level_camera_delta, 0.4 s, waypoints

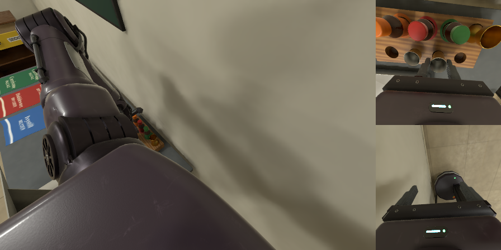R 391 553 -348, 0 100 0, -74 0 -67, 110. L -302 714 444, 0 100 -1, 68 0 -73, 41. Base. Head 48 54. Camera 804, 0 81 59, 100 0 0

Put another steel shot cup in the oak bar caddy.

R500500500 L500509501500500500495
